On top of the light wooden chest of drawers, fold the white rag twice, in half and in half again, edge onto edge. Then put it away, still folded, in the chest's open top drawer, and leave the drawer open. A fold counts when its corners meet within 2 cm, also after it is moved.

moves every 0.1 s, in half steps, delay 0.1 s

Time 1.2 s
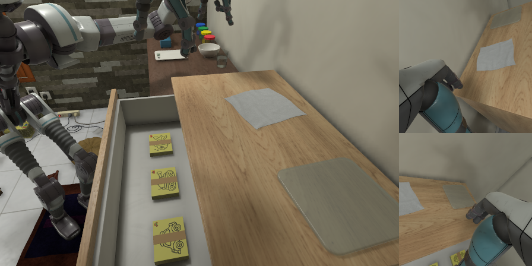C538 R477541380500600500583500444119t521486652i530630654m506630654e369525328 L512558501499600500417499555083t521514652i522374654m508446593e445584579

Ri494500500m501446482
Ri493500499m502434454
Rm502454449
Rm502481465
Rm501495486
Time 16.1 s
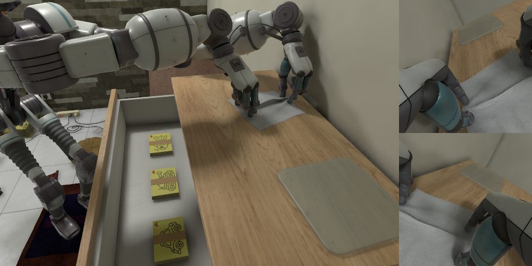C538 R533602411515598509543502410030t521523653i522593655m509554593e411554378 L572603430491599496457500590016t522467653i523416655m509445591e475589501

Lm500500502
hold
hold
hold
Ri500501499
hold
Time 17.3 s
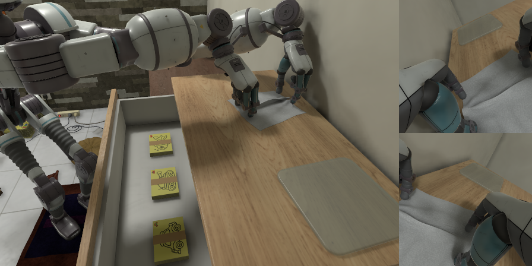C538 R533603411515598509543502410030t521523653i522593654m509554593e411554378 L571600431489599498457497590032t521478653i522407655m509445593e475586501

L484484542513500505500
Ri499501501 L478494552515500506500
L479506550512500507500
Ri499501501 L484512539510500506500
R501506498 L490520524
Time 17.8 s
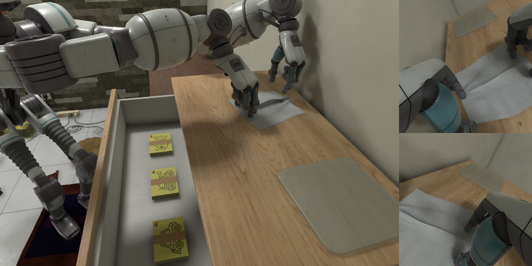C538 R533602411515598509543501410031t521523653i521593655m509554593e411554377 L566598442485598508457486589032t521478653i522407655m509445593e475586506

L497526510503502502500
L500524504
L498514503
L497506510
Ri500501499 L495506516i500500499
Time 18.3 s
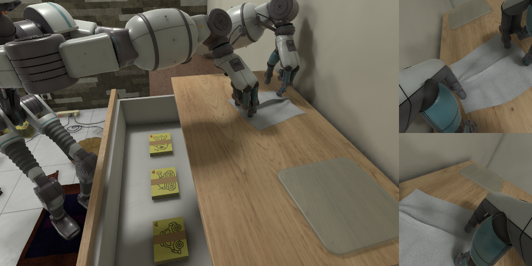C538 R533602411516598509543501410030t521523653i521593655m509554593e411554378 L564602446483598511458483589032t521478653i522407655m509445593e474589511

L493506519
R502506501 L492504521
L493504519e498502527
Ri499501500 L495504516e498502522
hold
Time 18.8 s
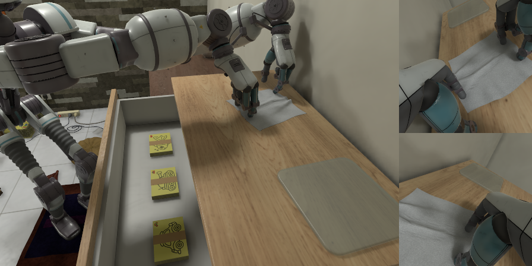C538 R533603411515598509543501410030t521523653i522593654m509554593e411554378 L562602451484598511458483589032t521478653i522406654m509445593e474591516

Ri499501501 Li499500501
hold
hold
hold
R501498498
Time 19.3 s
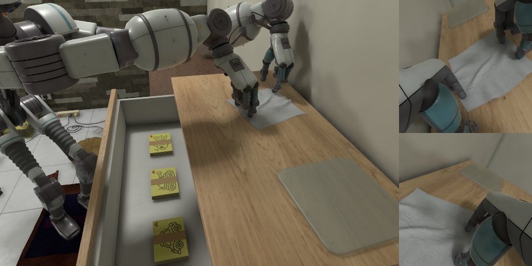C538 R533602411516598509543501410031t521523653i521593655m509554593e411555378 L562602452483598511458483589032t521478653i521406655m509445593e474591517

R501492498 L502506501
R503490499 L499504506
R502490501t500502500i501496499 L496502511t500498500i500503500
R504488498t500505500i501493500 L496492511t500495500i501507500
R505486491t500508500i501490500e500484504 L499480506t500491500i501510500
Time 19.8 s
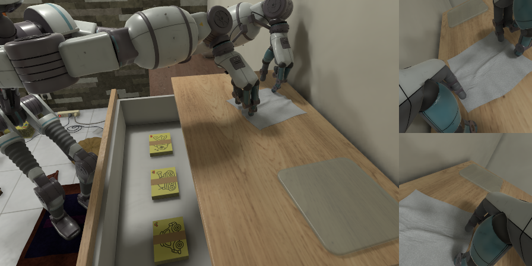C538 R533600411515598509543502410029t521524653i522592655m509554593e411554378 L561602453483598511458483589030t521477653i522408655m509445593e473591518

R503486490t500510500i501489500e500484504 L506476485497500498500t500489500i501507500
R501488491t500510500i501494500e500494500 L515482463493500496500t500490500i501507500
Rt500503500i501495500 L522494448490500497500t500499499i501505499
Rt500503500i500498500 L526504441489500496500t501488497i502517496m500500497
Rt500505498i501492498m500500499 L528504437488500493500t500499500i500502500m500500501
